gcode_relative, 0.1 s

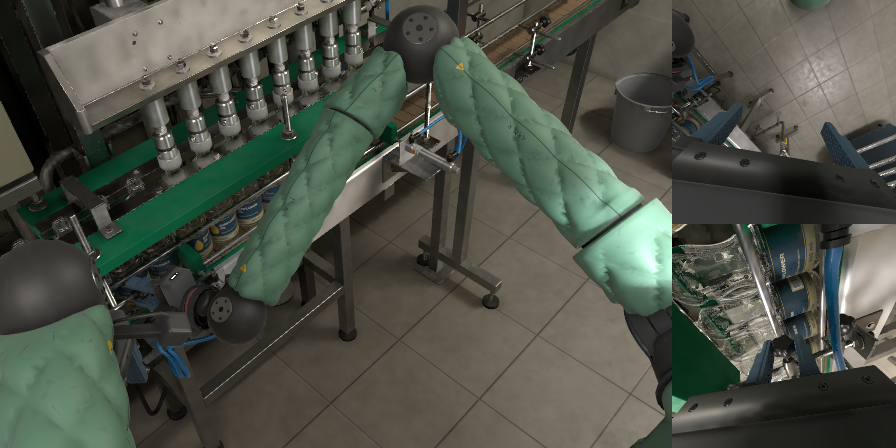R 884 -410 987, 87 -44 -21, -16 16 -97, 29. L 766 -58 1189, 0 0 -100, 0 100 0, 110. Camera 515 264 1770, 4 -72 -69, -100 0 -5

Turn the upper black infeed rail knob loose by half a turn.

T1 G91 G1 X0.1 Y-0.1 Z0.5 A2.0 B2.0 C0.0 S0.0
